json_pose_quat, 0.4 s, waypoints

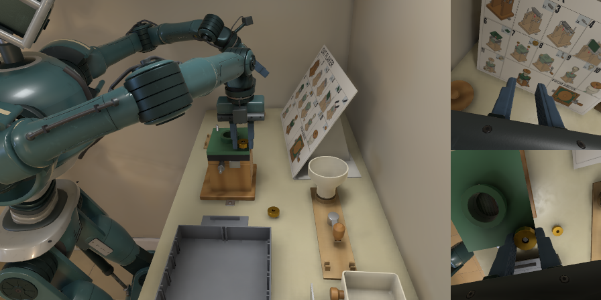R 492 12 165, 0 -1 -100, 98 -18 0, 28. L 594 303 245, 71 6 -70, 9 -100 1, 29. Base. Camera 420 -754 618, 3 85 -52, 99 -8 -8
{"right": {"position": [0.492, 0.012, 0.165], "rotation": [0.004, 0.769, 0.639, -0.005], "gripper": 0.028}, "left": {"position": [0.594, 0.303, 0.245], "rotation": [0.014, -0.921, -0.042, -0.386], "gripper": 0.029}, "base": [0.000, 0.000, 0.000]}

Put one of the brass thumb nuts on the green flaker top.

{"right": {"position": [0.491, 0.014, 0.164], "rotation": [0.004, 0.970, 0.241, 0.000], "gripper": 0.000}, "left": {"position": [0.595, 0.303, 0.245]}}
